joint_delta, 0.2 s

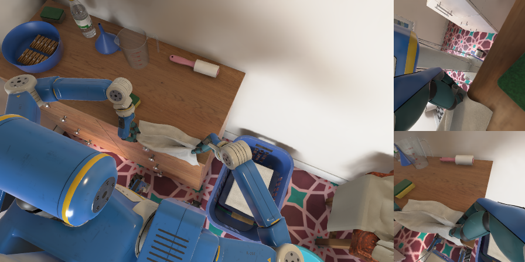R joints 11 65 -17 135 78 -71 68, 380 -145 858, -40 59 -70, 89 7 -46, 0, tips 19 35 126, 17 49 125, 6 45 62. L joints 44 55 -53 125 100 -85 -122, 351 87 811, 18 -43 -88, 98 -3 22, 0, tips 12 -51 119, 15 -62 126, 7 -46 62. Torso joints 525. Base. Camera 104 -253 1791, 34 14 -93, 41 -91 2

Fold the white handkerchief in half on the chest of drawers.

R506511519515497499515500t499527490i504480491m500500500 L518507520513528491525500t504497499i503521492m500500500 B500500500
